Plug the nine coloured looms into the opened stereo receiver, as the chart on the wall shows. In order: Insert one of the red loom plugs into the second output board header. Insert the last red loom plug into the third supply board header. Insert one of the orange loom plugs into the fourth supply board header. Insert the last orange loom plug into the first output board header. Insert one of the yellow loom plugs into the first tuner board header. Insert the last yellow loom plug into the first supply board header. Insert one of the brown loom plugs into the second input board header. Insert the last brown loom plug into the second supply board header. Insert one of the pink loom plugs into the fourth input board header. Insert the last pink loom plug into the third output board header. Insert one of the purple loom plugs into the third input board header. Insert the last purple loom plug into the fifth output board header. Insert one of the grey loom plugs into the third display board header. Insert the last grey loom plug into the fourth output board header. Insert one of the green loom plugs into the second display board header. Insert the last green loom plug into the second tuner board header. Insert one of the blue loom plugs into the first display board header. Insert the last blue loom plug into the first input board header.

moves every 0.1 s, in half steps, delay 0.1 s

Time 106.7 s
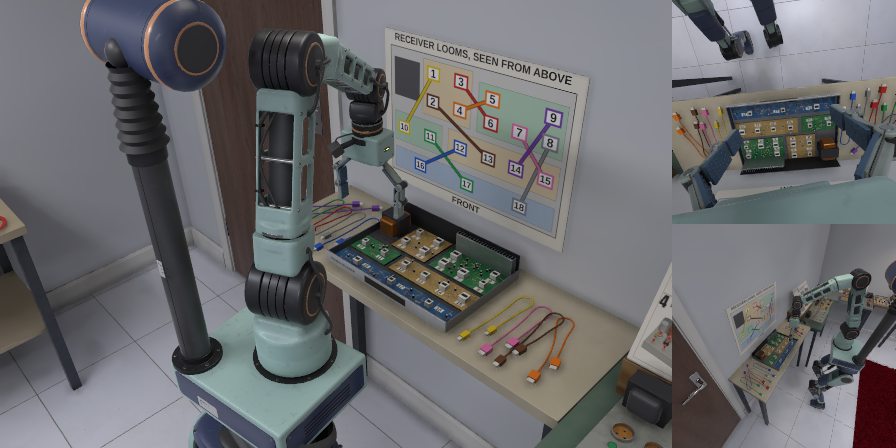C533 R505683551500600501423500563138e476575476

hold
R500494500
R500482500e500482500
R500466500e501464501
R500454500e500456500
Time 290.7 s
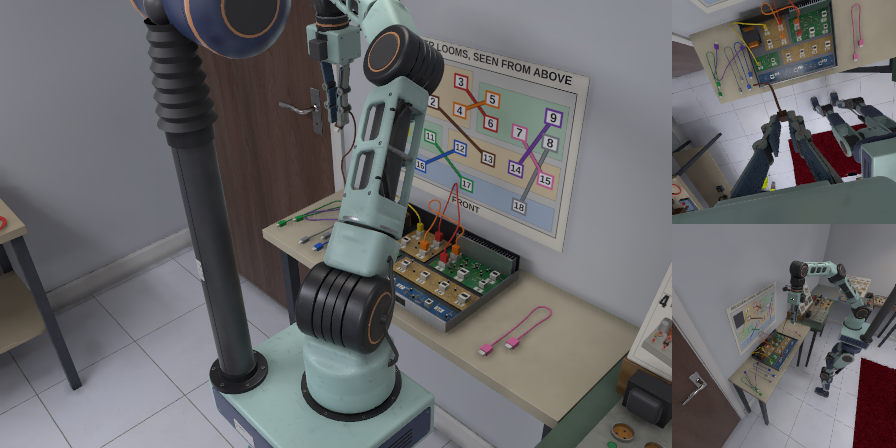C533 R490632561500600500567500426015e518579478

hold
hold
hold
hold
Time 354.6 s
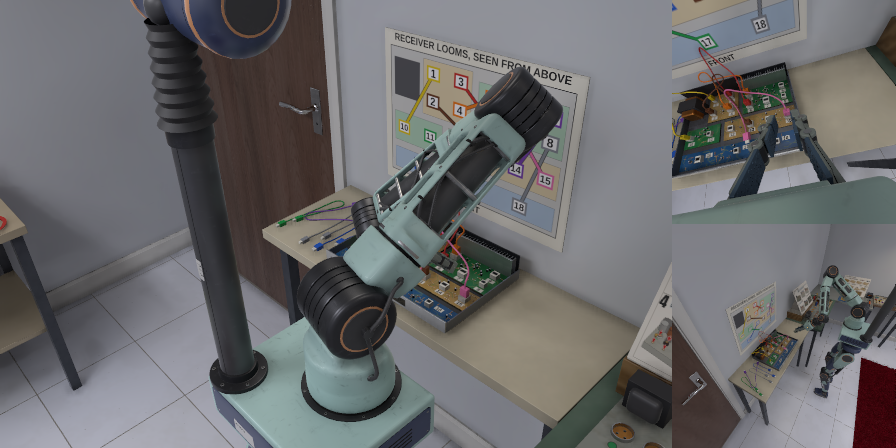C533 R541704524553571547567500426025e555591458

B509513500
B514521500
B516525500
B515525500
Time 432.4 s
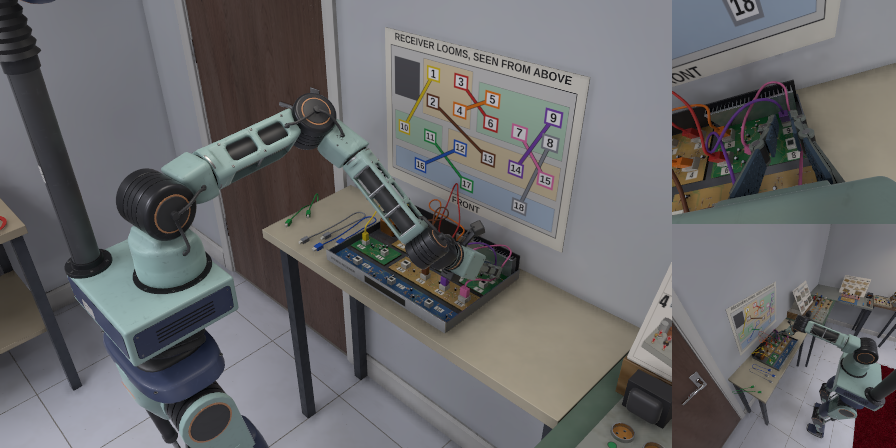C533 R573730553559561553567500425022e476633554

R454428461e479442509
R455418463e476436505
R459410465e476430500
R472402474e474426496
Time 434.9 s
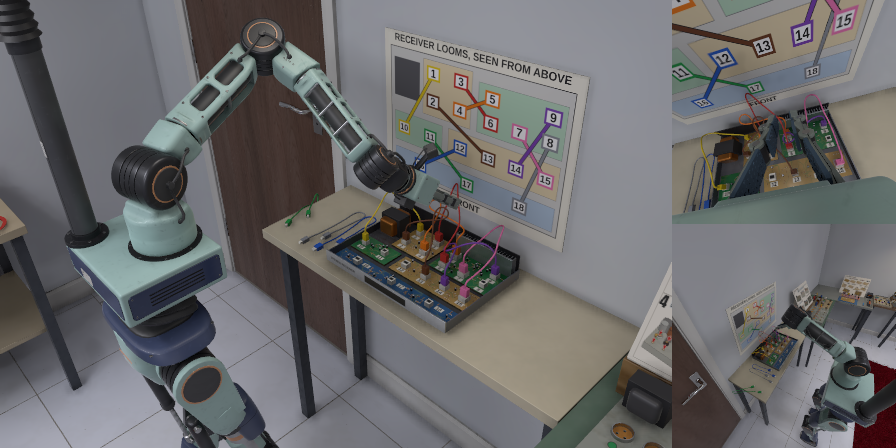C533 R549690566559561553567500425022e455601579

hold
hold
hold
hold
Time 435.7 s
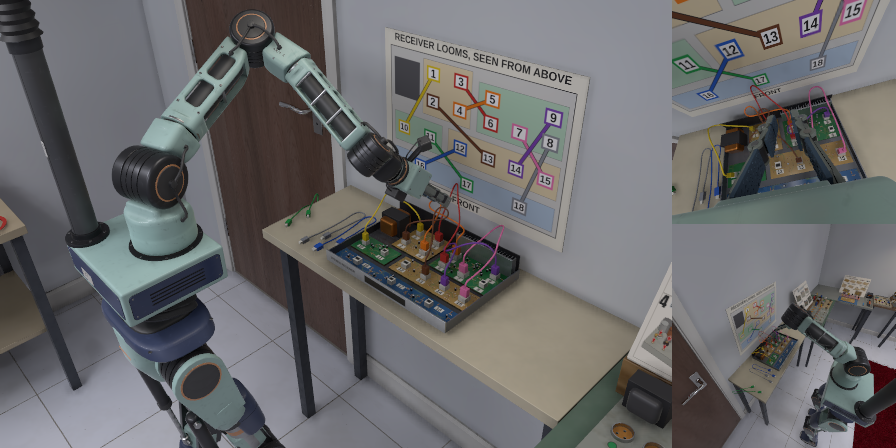C533 R542688568554569548567500425025e449597581

R414480516476502530500e411462524
R411480517476502530500e412470522
R412482515474500528500e420482521
R415484518475500531500e426494523
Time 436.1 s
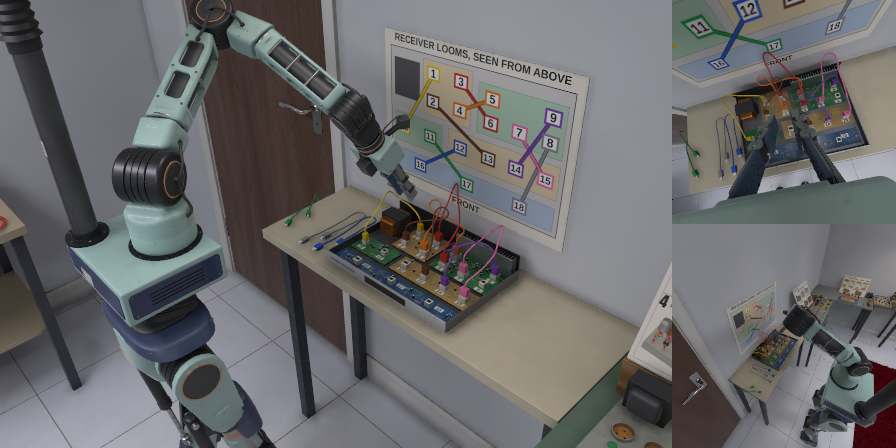C533 R523684571538586534566501425025e430588587

R416490523475500531500e435508525
R420498526476500530500e446518527
R423506528475500531500e454526529
R426512530475500531500e466534530
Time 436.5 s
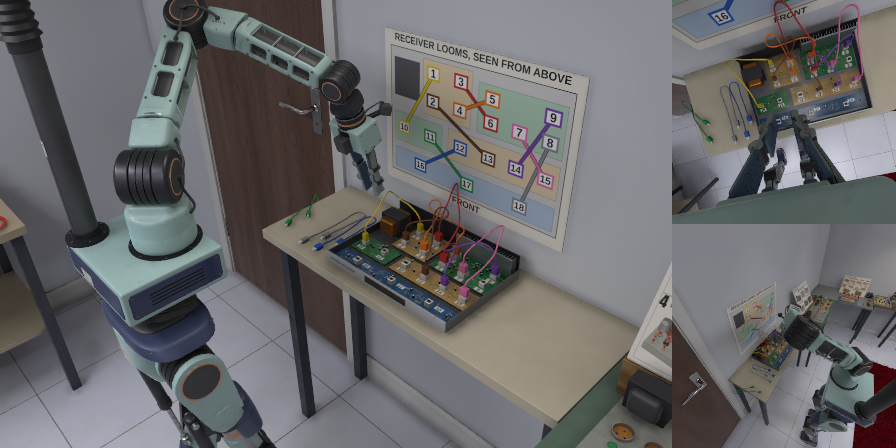C533 R505682576518597517566501424025e415589592

R430520535475500531500
R433528538475500531500
R438536541475500531500
R443542545476500530500
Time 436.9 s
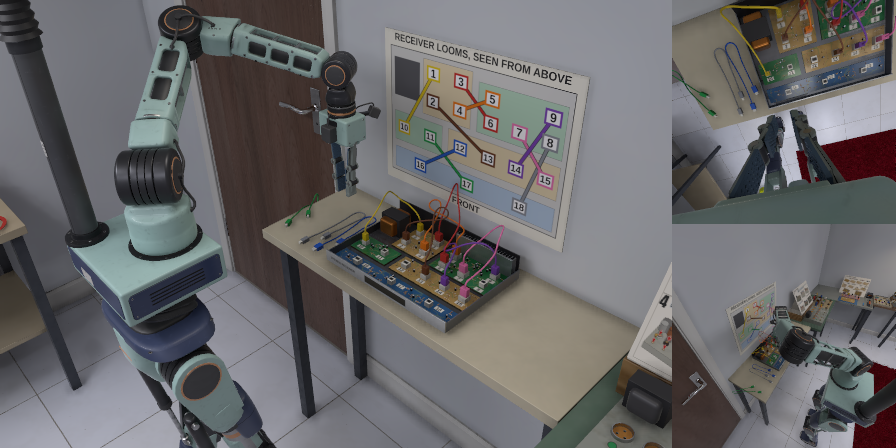C533 R490687583496600498565501424025e409597598

R446550547476500530500e510560527
R448558551476500530500e517568527
R453564555477502528500e528570523
R457566555479502529500e536574519
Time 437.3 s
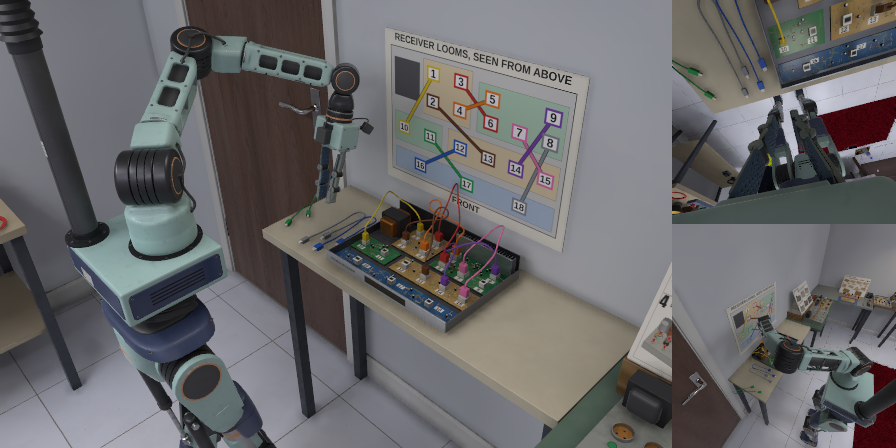C533 R478698594475594478565500424025e410609604

R457570555479500529500e544578515
R457572555479500529500
R458568554480502527500
R462560549481502526500e563564491
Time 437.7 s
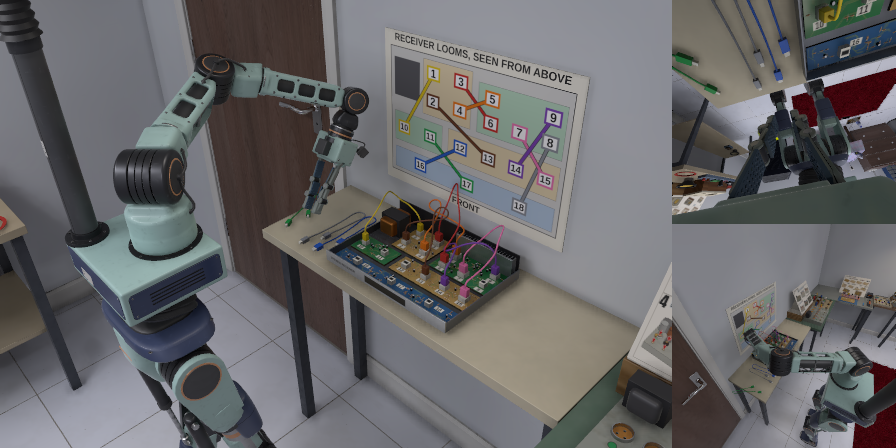C533 R469713606456582462565499424025e419626607

R472546539486502519500e557544487
R483532527493502512500e543532489
R491516516498502506500e525516493
hold
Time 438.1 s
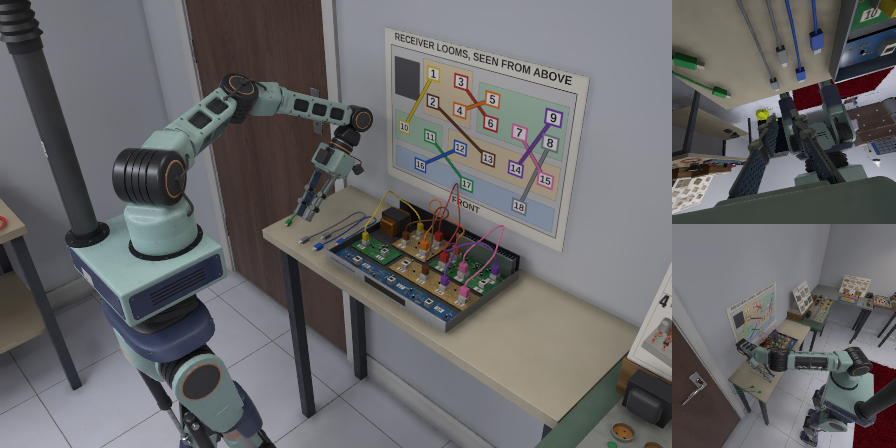C533 R463722613446571454565499424025e430638605

hold
hold
hold
R500520500500498500500
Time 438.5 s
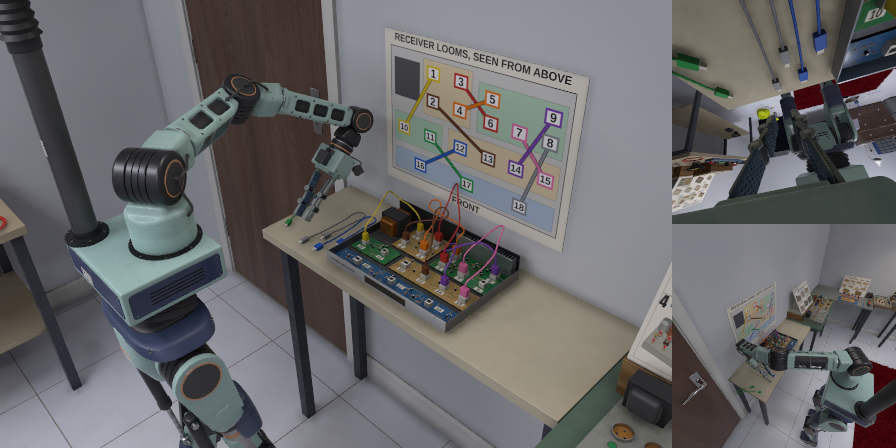C533 R463722613446571454564500423025e431639605

R497542500
R497554500500498500500
R499552502
R500544500
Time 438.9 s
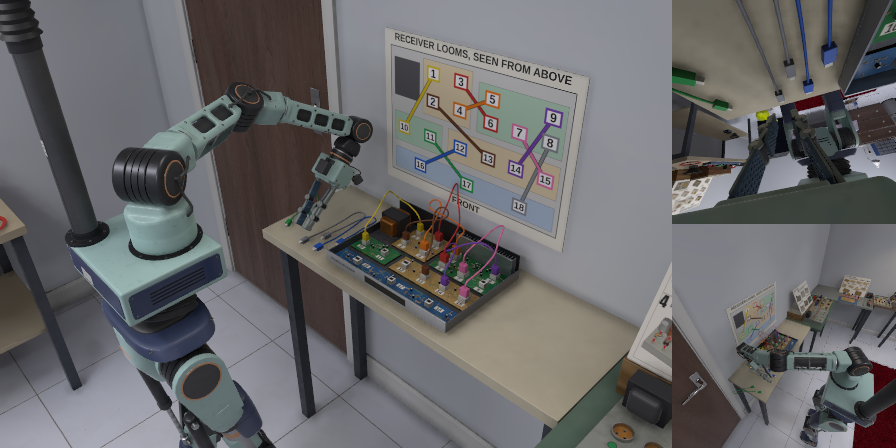C533 R463731613446570453565500424025e433643604

R500530500
R500514500
hold
hold
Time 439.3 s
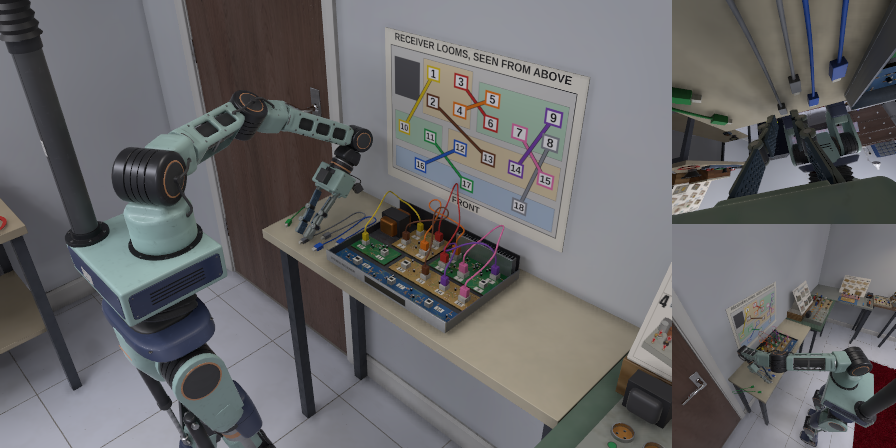C533 R463736613447571453565500424025e434648604

hold
R499500502500498500500
hold
R500500500
hold
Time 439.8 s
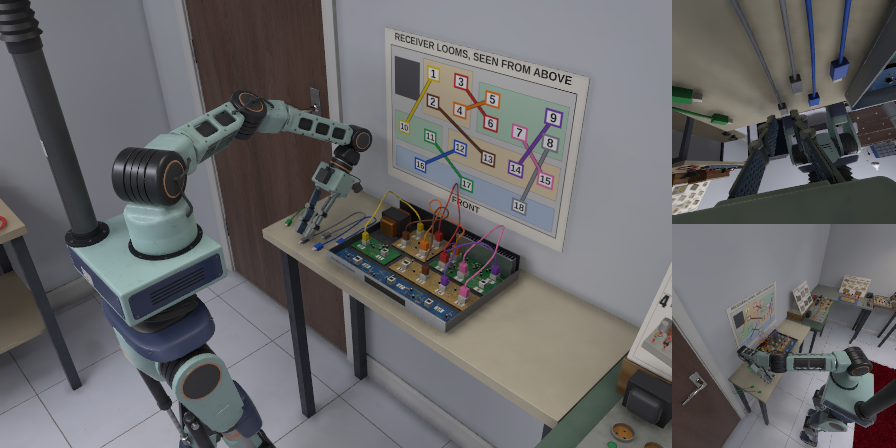C533 R462736614447571453566500425025e434648604

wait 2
R503506500
R503512500
R503516500
R500512500
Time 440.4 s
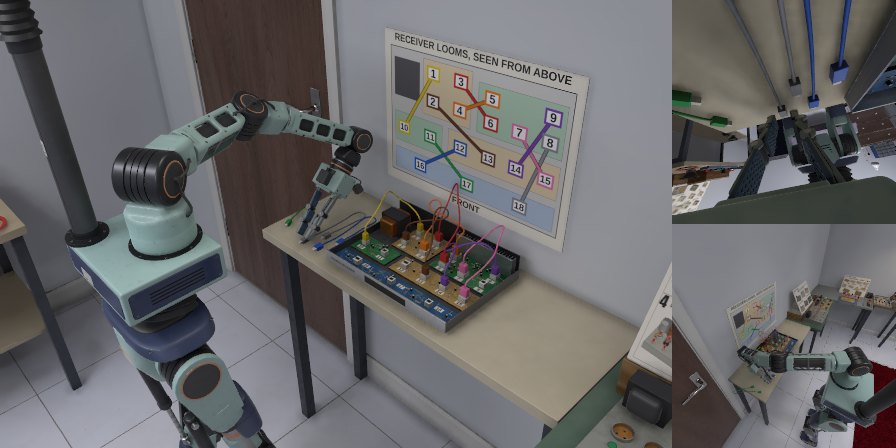C533 R463738613447571453566500425025e435649603

R500508500
hold
hold
R500500500500498500475
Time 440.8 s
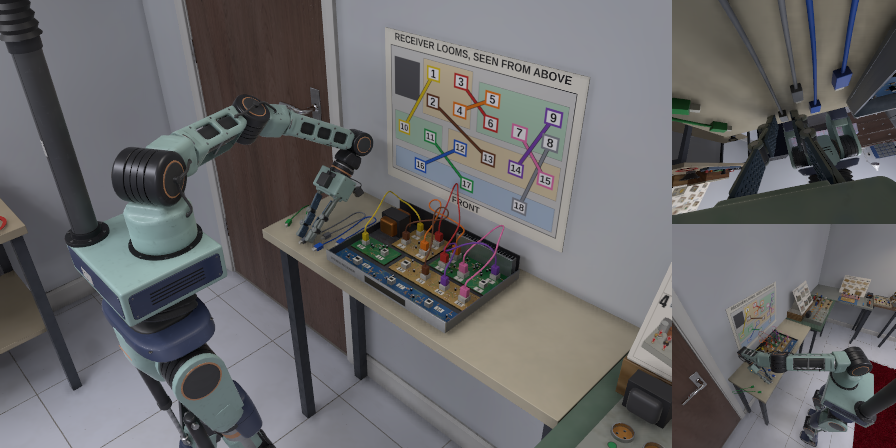C533 R463740613447571453566500425025e435651603

hold
R500500500500500500500
hold
hold
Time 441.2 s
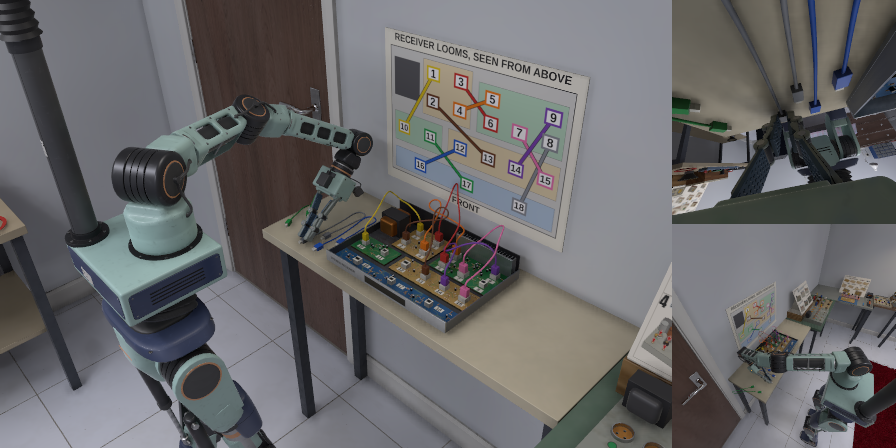C533 R463740613447571453567500425012e435651603

hold
hold
hold
R500472500
R500442500
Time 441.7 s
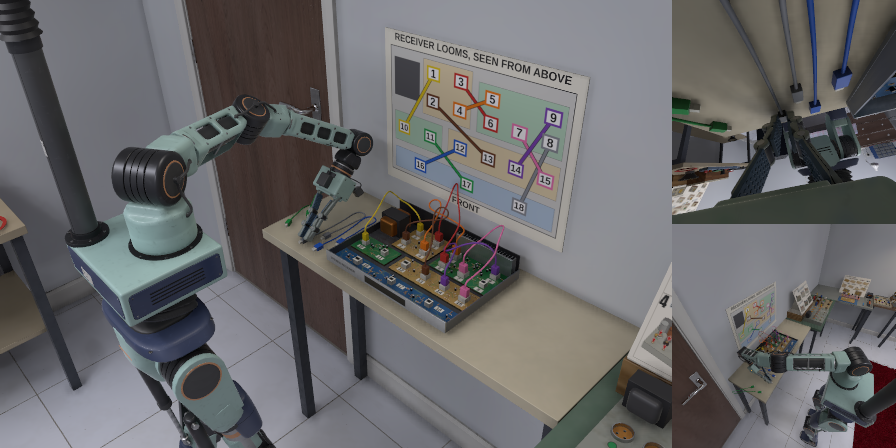C533 R463740613447571453566500425012e435651603

R500424500502500497500
R503418500504500495500
R504410501507500490500
R507404500511498485500
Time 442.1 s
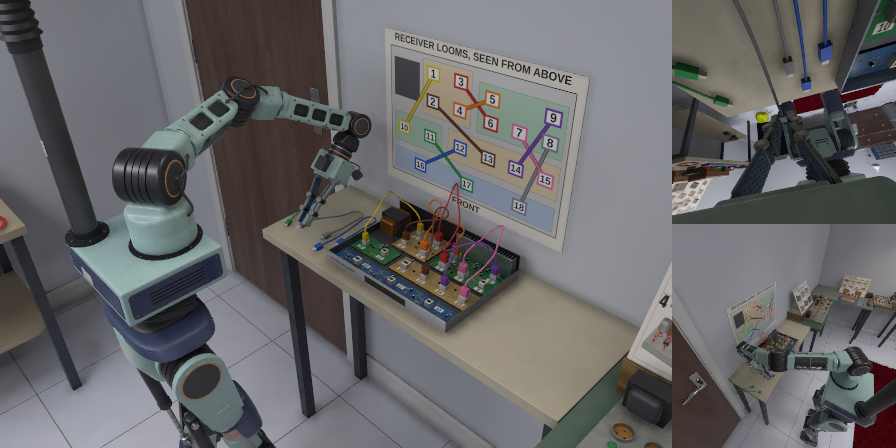C533 R463725613449573455566500425012e430638605

R507398500515498483500
R507398500515498483500e445414494
R508398499513500482500
R509400501513500482500
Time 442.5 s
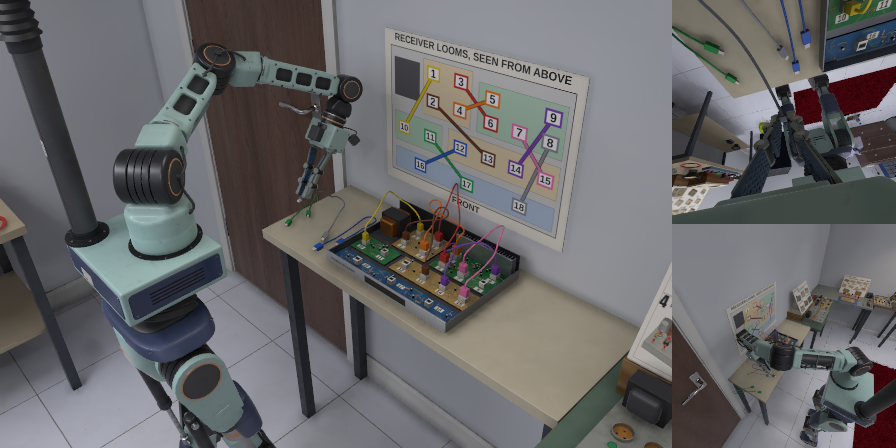C533 R465703614458583464567501425012e418618605

R510398500515498483500
R508400499515498483500
R509400501516500482500
R509398501514500481500e455438467
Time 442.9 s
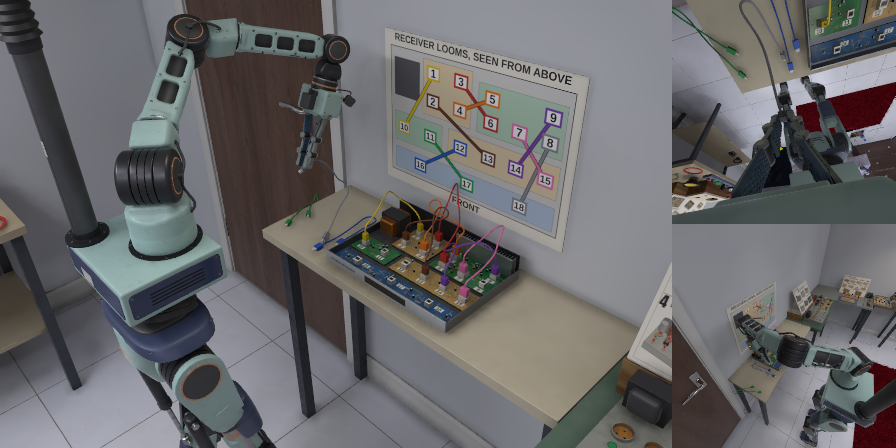C533 R467681613470592474567501426012e408600600

R507400500513500482500e460446466
R509400501515500483500e464446461
R510398500516500482500
R508398499516500482500
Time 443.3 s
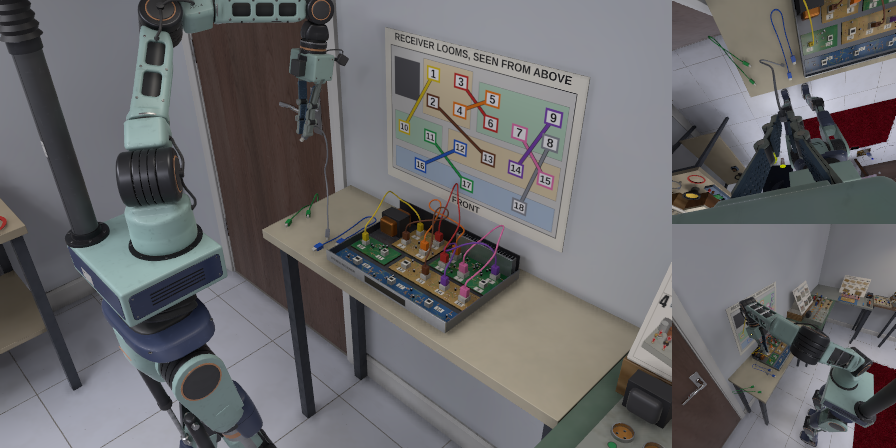C533 R469659614484598485567500425012e399586592

R507404500515500483500
R509414501513500485500
R506432502508500489500
R503454500506500492500
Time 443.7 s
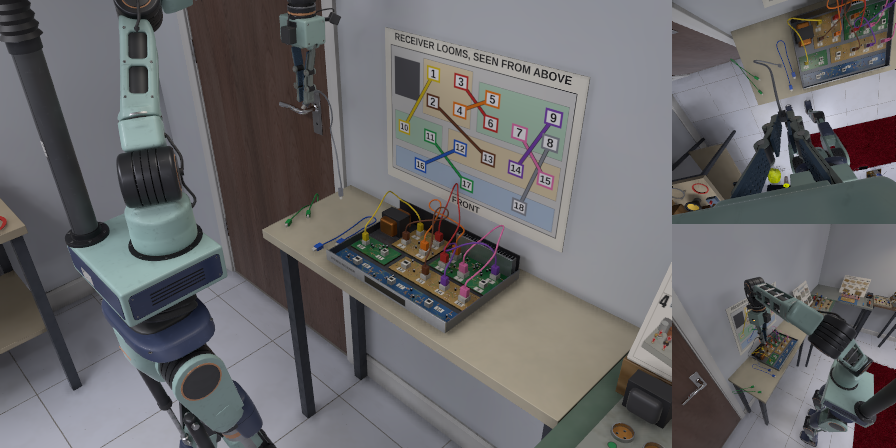C533 R470638614496600497567500425012e393576582

R502480501
hold
hold
hold
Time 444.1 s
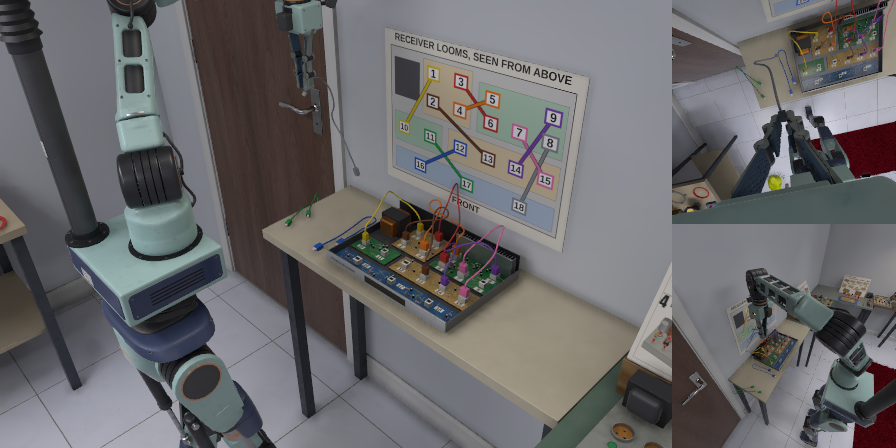C533 R471632614500600500567500425012e391574579

hold
hold
hold
hold
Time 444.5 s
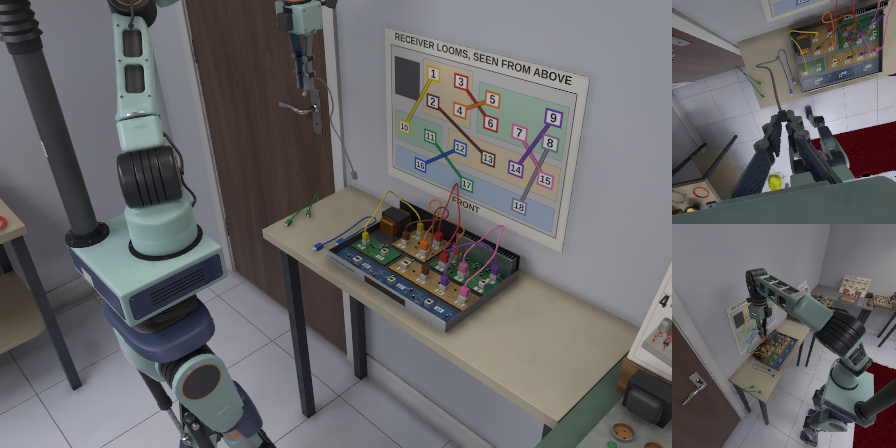C533 R471632614500600500567500425012e392574580

hold
hold
hold
hold
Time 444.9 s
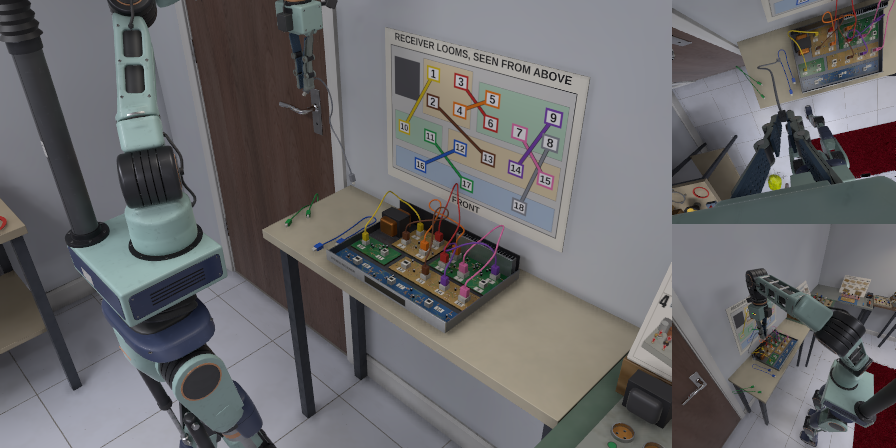C533 R471632614500600500567500425012e392574580

hold
hold
hold
hold
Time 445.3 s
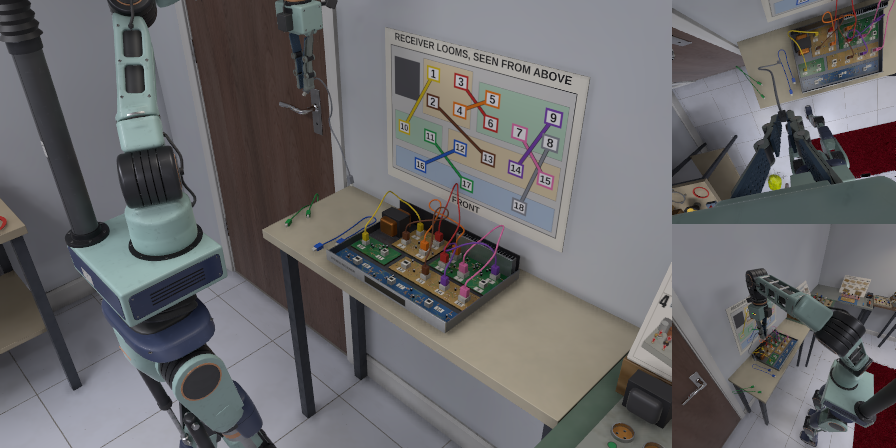C533 R471632614500600500567500425012e392574580

hold
hold
hold
hold
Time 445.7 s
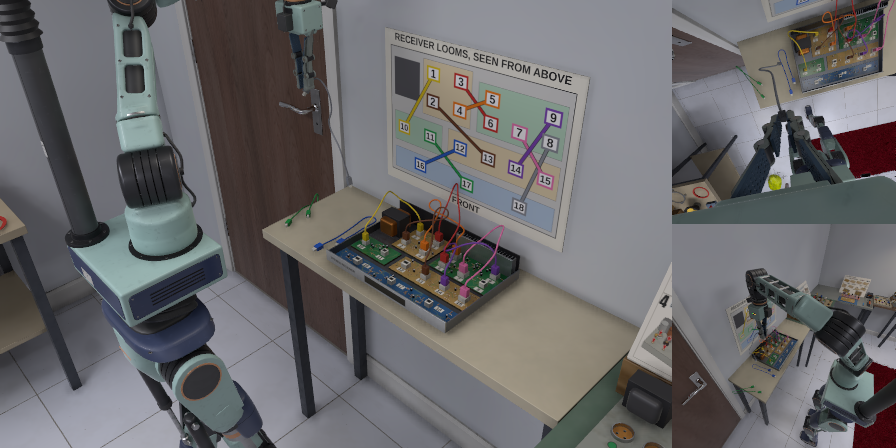C533 R471632614500600500567500425012e392574580

hold
hold
hold
hold
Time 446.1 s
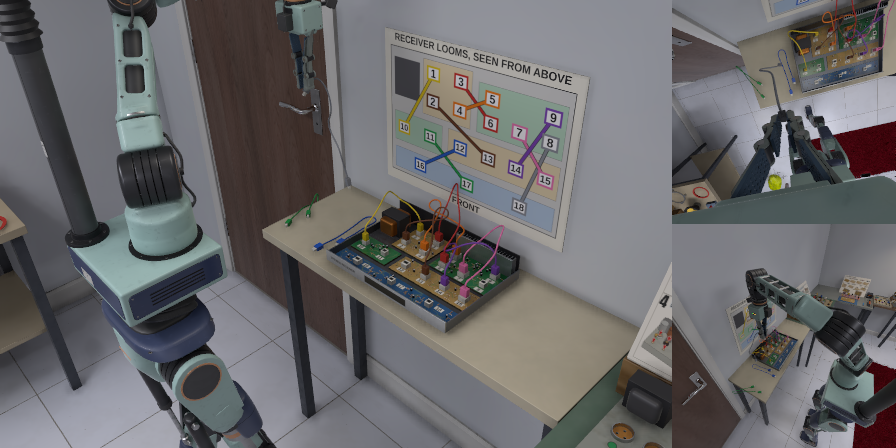C533 R471632614500600500567500425012e392574580

hold
hold
hold
hold
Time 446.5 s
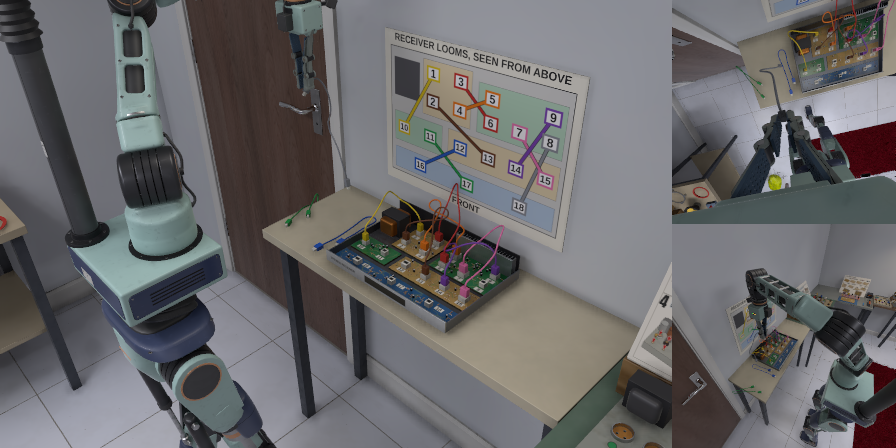C533 R471632614500600500567500425012e392574580

hold
hold
hold
hold
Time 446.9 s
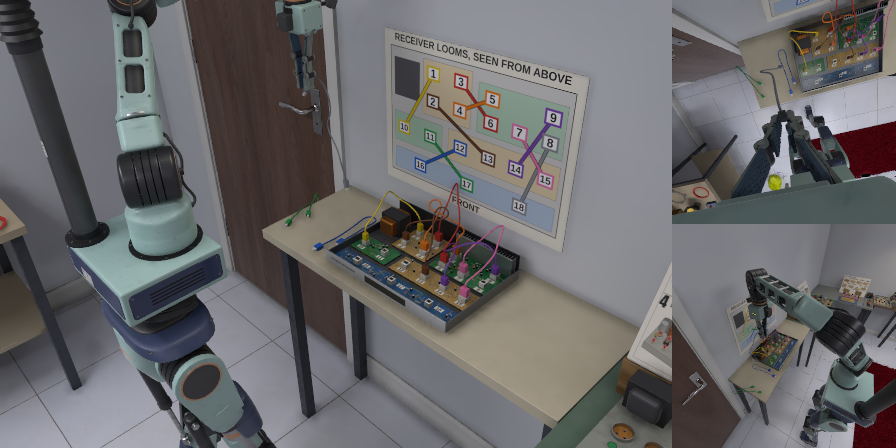C533 R471632614500600500567500425012e392574580

hold
hold
hold
hold
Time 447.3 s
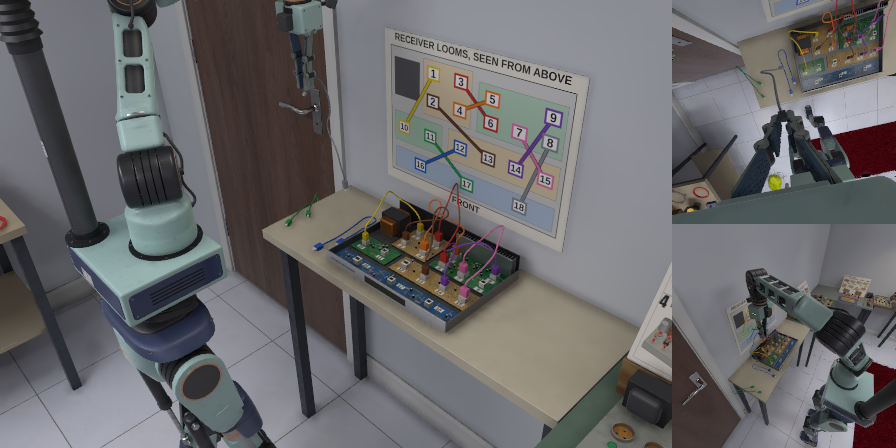C533 R471632614500600500567500425012e392574580

hold
hold
hold
hold
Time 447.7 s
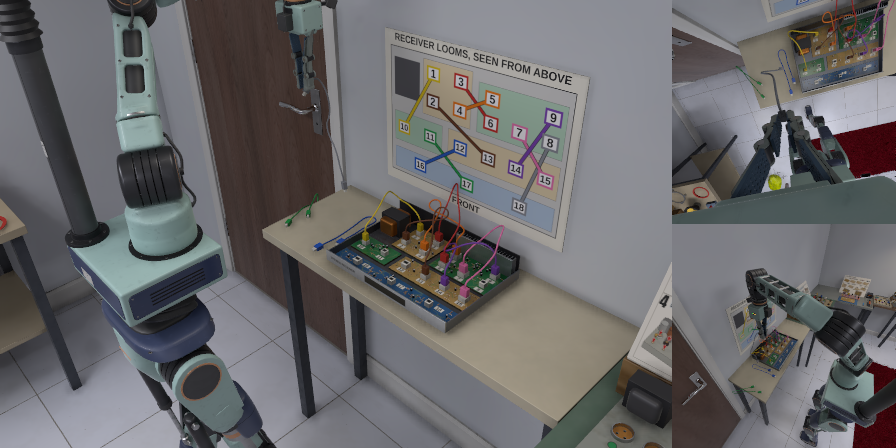C533 R471632614500600500567500425012e392574580

hold
hold
hold
hold
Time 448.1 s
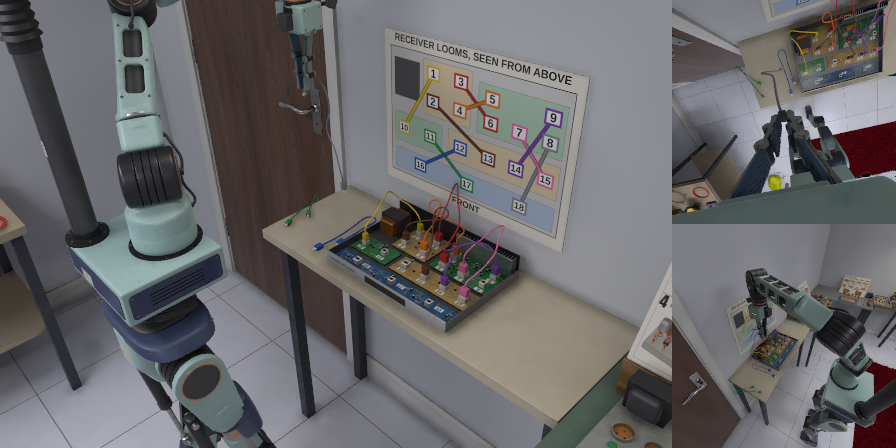C533 R471632614500600500567500425012e392574580

hold
hold
hold
hold
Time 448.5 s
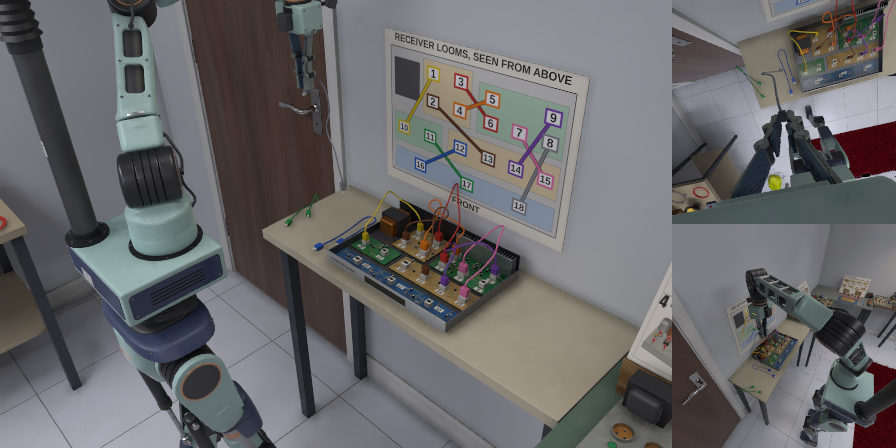C533 R471632614500600500567500425012e392574580

hold
hold
hold
hold
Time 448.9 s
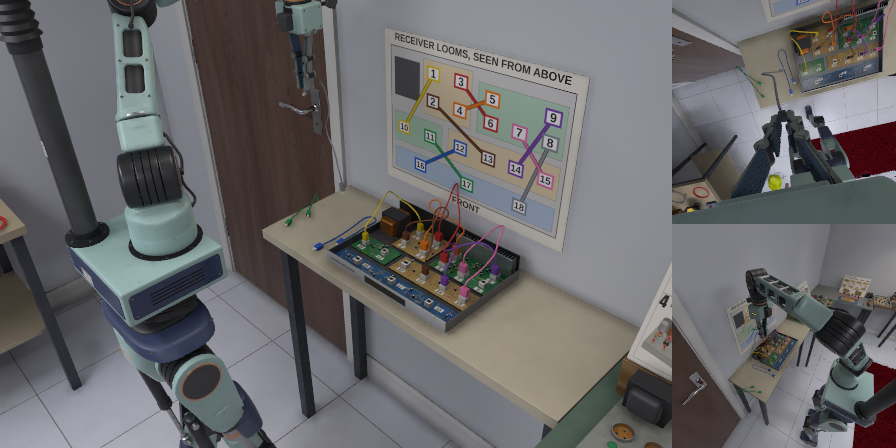C533 R471632614500600500567500425012e392574580

hold
hold
hold
hold
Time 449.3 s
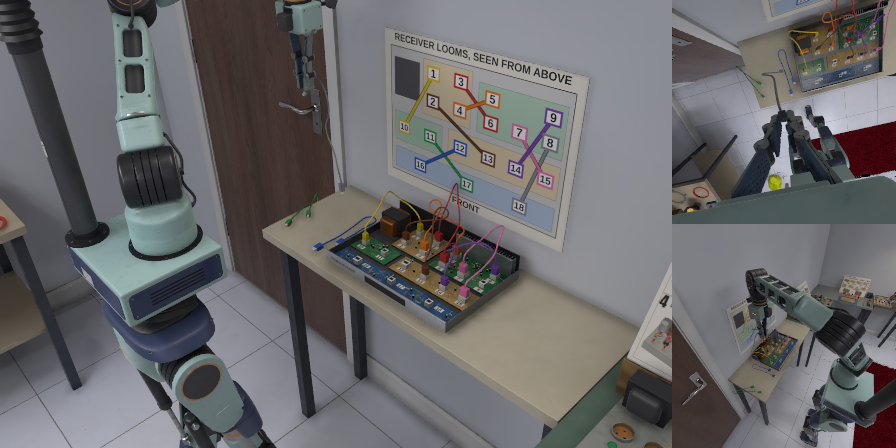C533 R471632614500600500567500425012e392574580

R513500472
R528500444e508490489
R540498421e515484483
R544498413e520482480
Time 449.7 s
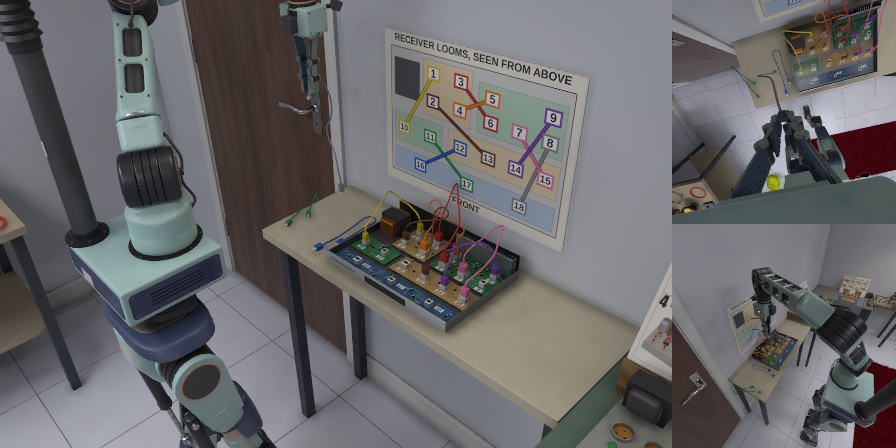C533 R475632606500600500567500425012e392573578

R544500409e524482478
R545500404e528482478
R545500404
R547500405
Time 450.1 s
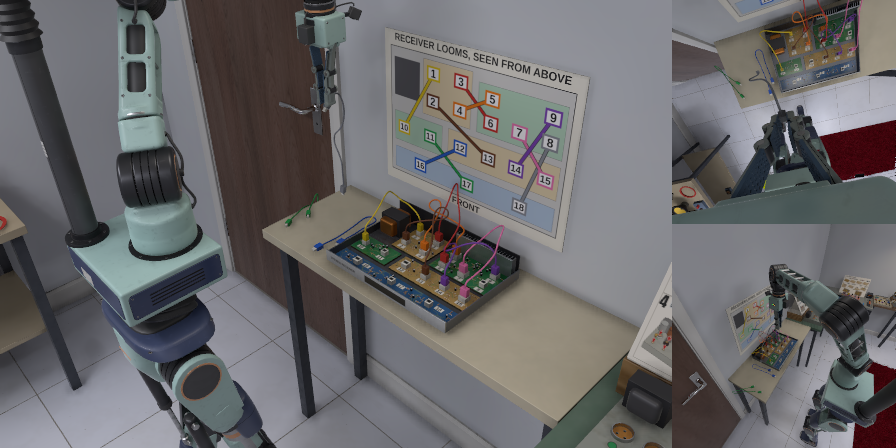C533 R485632586499600500567501426012e398568573

R545500407
R545498407
R547498405
R546500410
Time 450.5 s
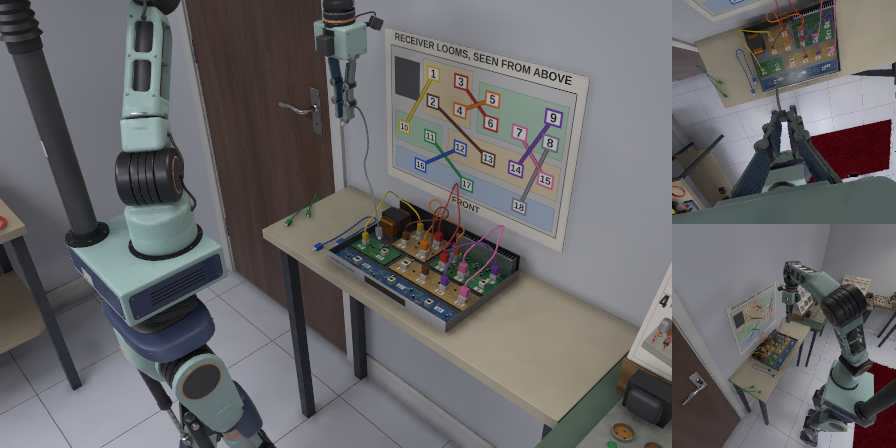C533 R495632565499600500567501425012e407565568

R545500411
R539500419
R529500437
R521500458
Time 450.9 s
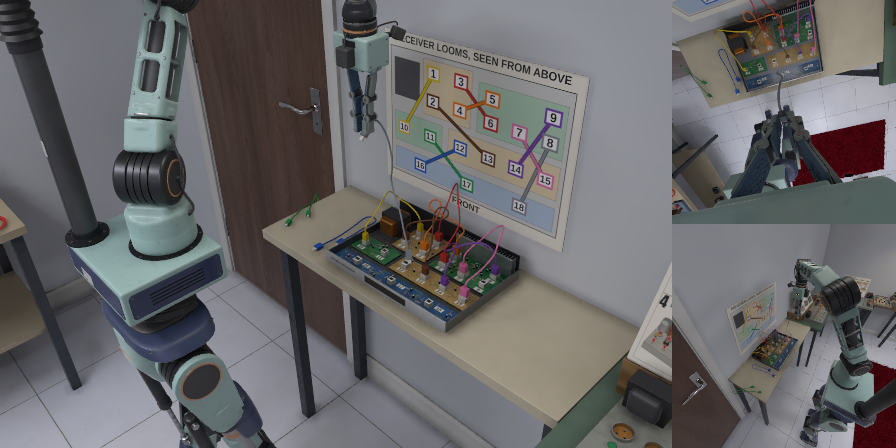C533 R504632547499600500567501425012e417563562

R510498483
R504500495
hold
hold
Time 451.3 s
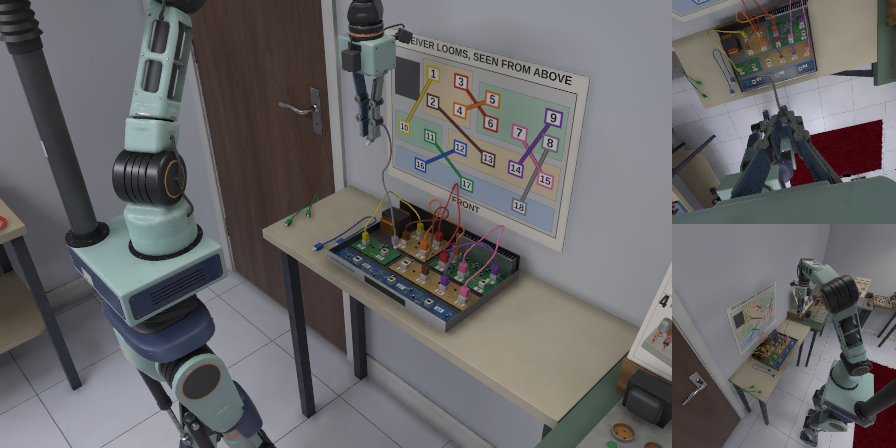C533 R506632543500600500567500426012e421563561

hold
hold
hold
hold
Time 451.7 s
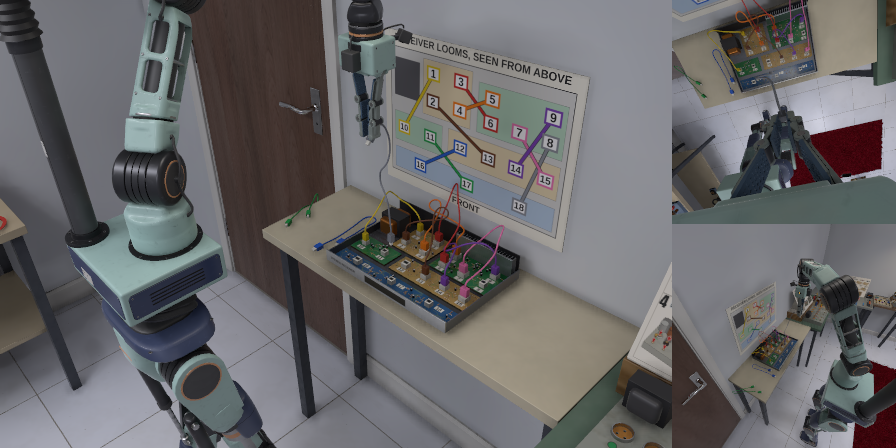C533 R506632543500600500567500425012e421563561

hold
hold
hold
hold
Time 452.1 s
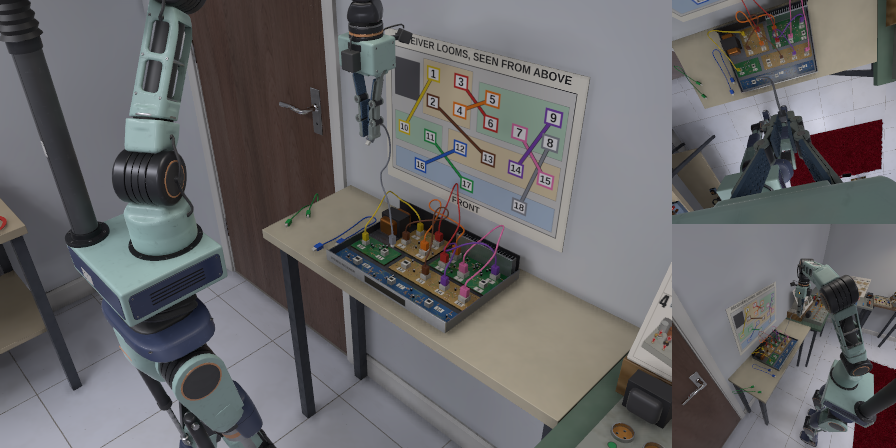C533 R506632543500600500567500425012e421563561

hold
hold
hold
hold
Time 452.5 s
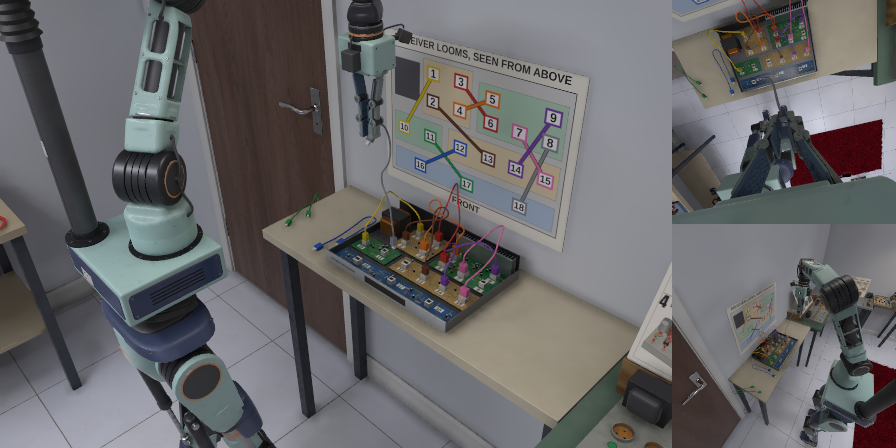C533 R506632543500600500567500425012e421563561

hold
hold
hold
hold
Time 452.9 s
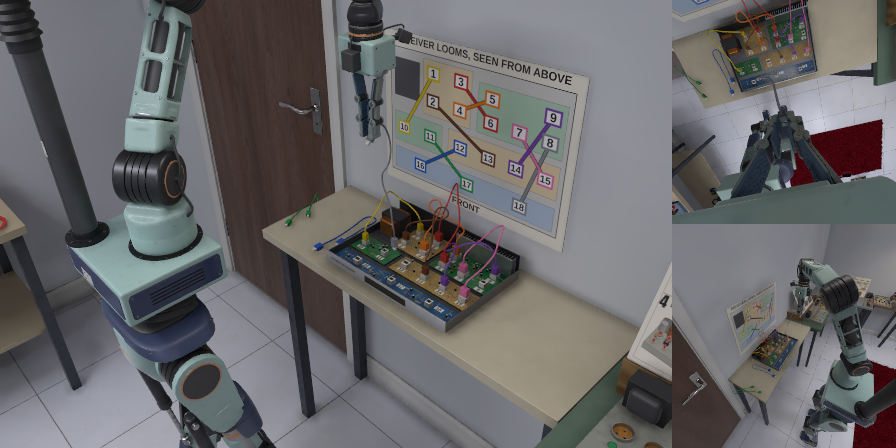C533 R506632543500600500567500425012e421563561

hold
hold
hold
hold
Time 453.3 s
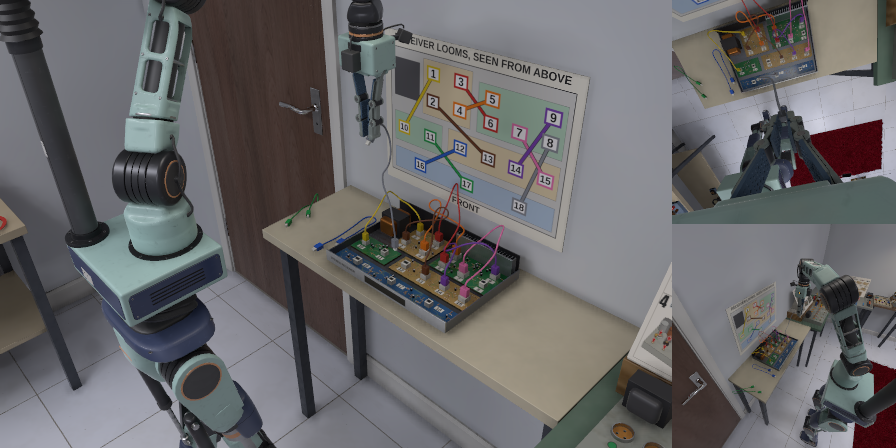C533 R506632543500600500567500425012e421563561

hold
hold
hold
hold
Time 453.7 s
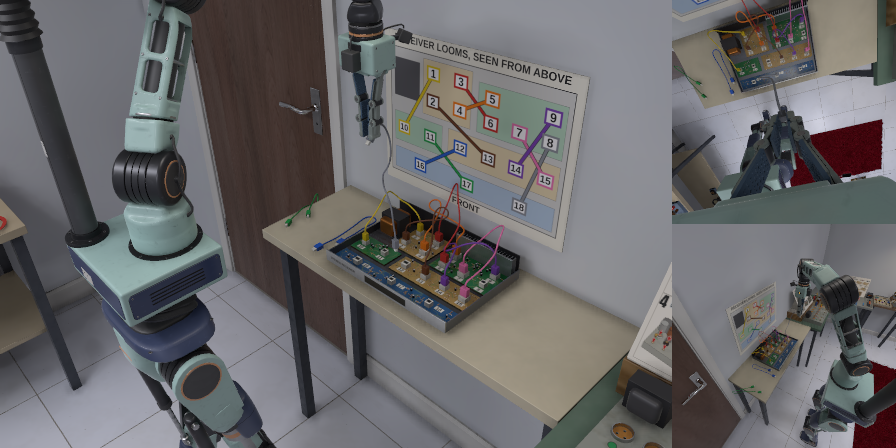C533 R506632543500600500567500425012e421563561

hold
hold
hold
hold
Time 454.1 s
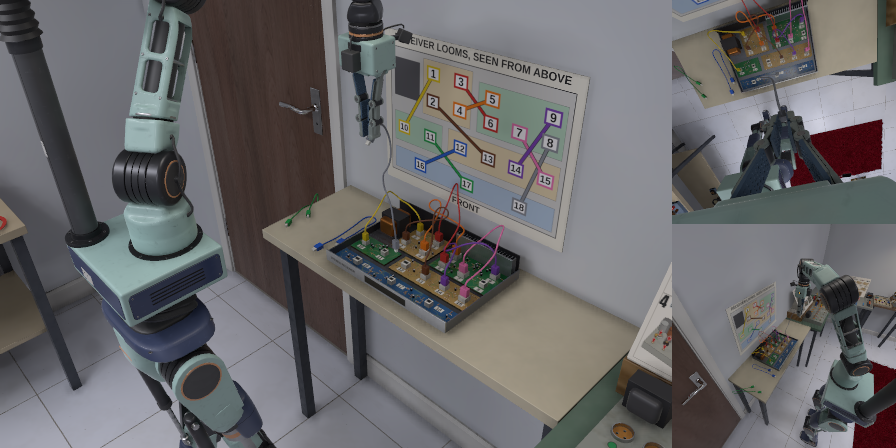C533 R506632543500600500567500425012e421563561

hold
hold
hold
hold
